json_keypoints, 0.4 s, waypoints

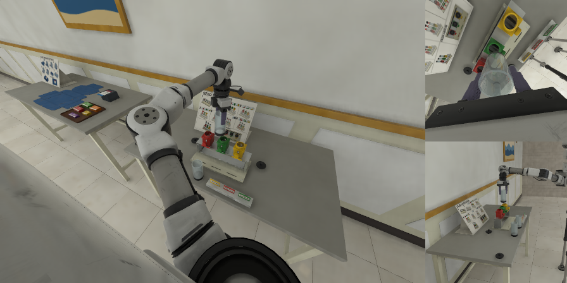R 776 268 324, 0 0 -100, -70 -72 0, 57. Base. Head 27 44. Camera 243 38 721, 64 33 -69, 46 -89 0
{"arm": {"points": [776.7, 268.8, 443.9, 803.1, 296.0, 323.7, 749.4, 240.8, 324.1]}, "base": [0.0, 0.0, 0.000], "head": [0.475, 0.761]}

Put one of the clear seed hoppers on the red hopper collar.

{"arm": {"points": [789.5, 336.3, 435.2, 809.1, 364.1, 315.2, 770.5, 308.0, 315.2]}, "base": [0.1, 0.3, 0.000], "head": [0.479, 0.760]}
